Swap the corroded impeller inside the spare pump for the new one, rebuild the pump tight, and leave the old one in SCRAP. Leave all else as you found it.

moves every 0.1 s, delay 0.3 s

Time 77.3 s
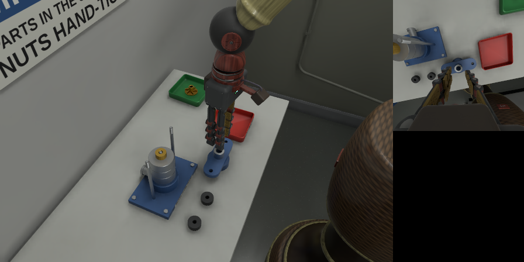C546 R516636379500600500563500578037e590490371

R470477485499553499500
R467485483499553499500
R464492481500553500500
R464496481500553500500
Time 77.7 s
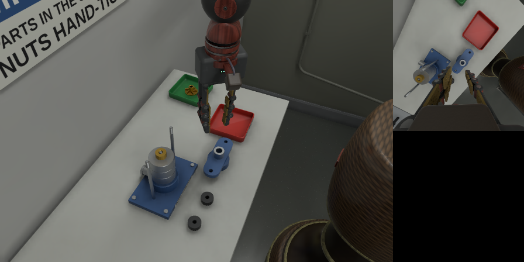C546 R511621376500600500599500517037e594486370

R464499481499553501500
R465502482499552501500
R470510484499547501500
R476520488500538501500
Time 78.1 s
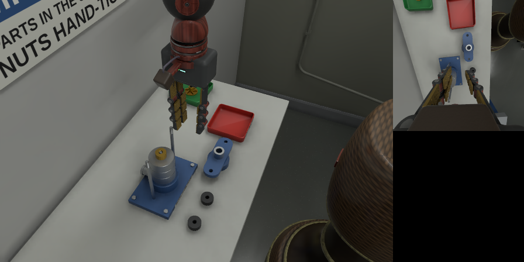C546 R496617369501600501584500446037e584490367

R487527493500524501500
R495527497500511501500
R501521500
R502512501
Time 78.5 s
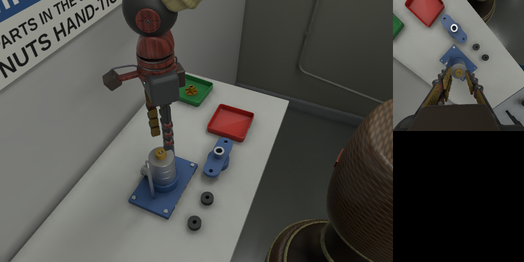C546 R483622362501600500533500406037e573497364

R502505501
hold
hold
hold
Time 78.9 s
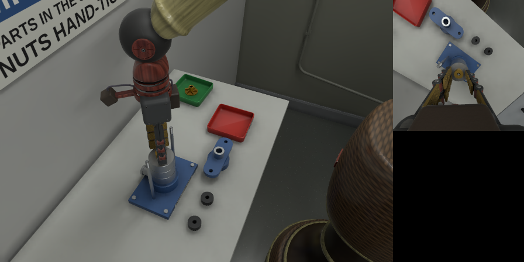C546 R481631362501600500524500403037e569502364

hold
R502498500500500500478
hold
hold
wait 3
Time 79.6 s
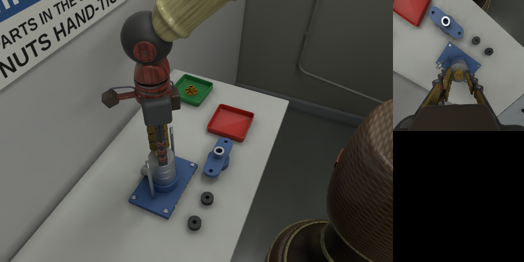C546 R481632362500600500524500403037e568502364

hold
hold
hold
hold
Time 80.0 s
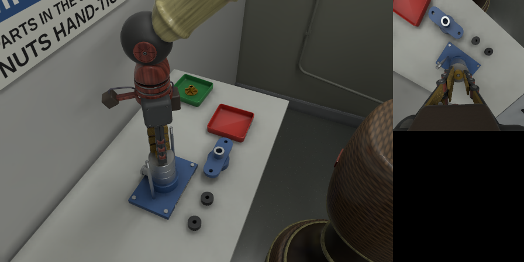C546 R481632361500600500524500403024e568502364

R501497501500487501500
R501497501500463501500
R500497501500444501500
R500497501500436501500
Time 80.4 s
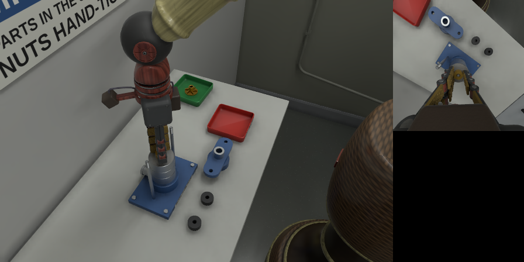C546 R481632361500600500525500403023e568502364

R500497501501435501500
R500497500501435501500
R500497500501435501500
R500497500500435501500
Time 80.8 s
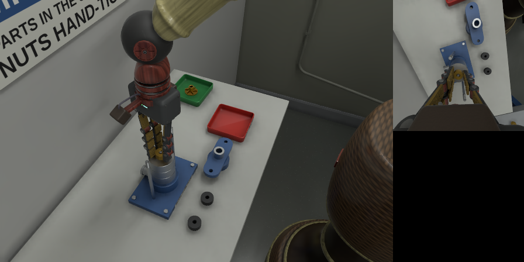C546 R481632362500600499585499447023e568502364

R500497500500435501500
R500497500500436501500
R501497499500436501500
R501497499500435501500
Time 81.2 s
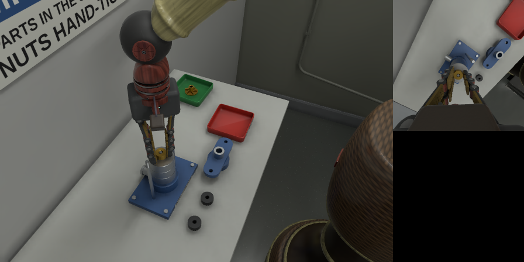C546 R481632362501600500594499533023e568502364

R501497499500435501500
R501497499500435501500
R502497499500436501500
R502497499500436501500
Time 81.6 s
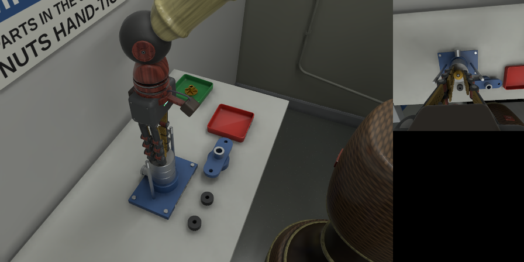C546 R481632362501600500532500595023e568502364

R502497499501436500500
R502497499501435500500
R503497500501435501500
R503497500500436501500
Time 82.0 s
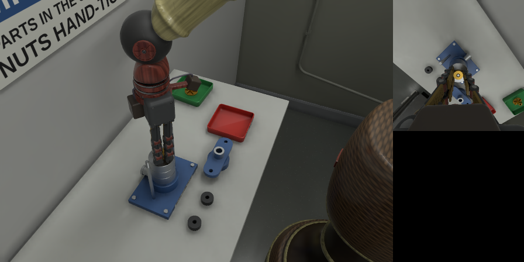C546 R481632362500600500446500584023e568502364

R503497500500436501500
R503497500501436501500
R503497501501435501500
R503497501501435501500
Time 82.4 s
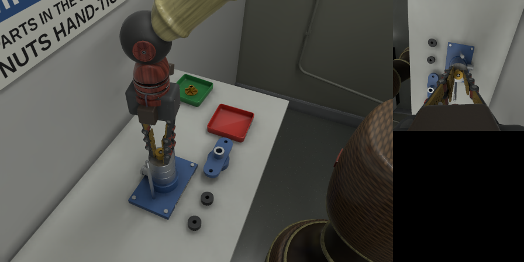C546 R481632361500600500402500521023e568502364

R502497501500436500500
R502497501500436500500
R502497501500449500515
R502497501501473501508
